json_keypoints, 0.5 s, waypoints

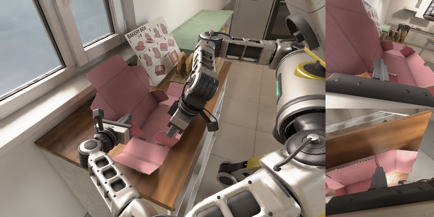R 373 117 90, 42 9 -90, -2 100 9, 0. L 550 105 90, 12 -97 -21, -99 -12 -1, 0. Base. Camera 199 489 525, 37 -69 -63, -90 -43 -5
{"right": {"points": [322.6, 106.1, 198.4, 373.0, 106.6, 89.0, 372.7, 126.6, 90.8]}, "left": {"points": [535.7, 221.5, 114.5, 540.2, 103.8, 89.7, 560.0, 106.2, 89.8]}, "base": [0.0, 0.0, 0.000]}

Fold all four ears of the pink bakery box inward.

{"right": {"points": [361.8, 105.6, 190.7, 412.7, 105.9, 81.6, 412.5, 125.8, 83.4]}, "left": {"points": [506.8, 222.0, 99.1, 491.3, 104.5, 74.1, 525.3, 104.9, 74.1]}, "base": [0.0, -0.1, 0.000]}
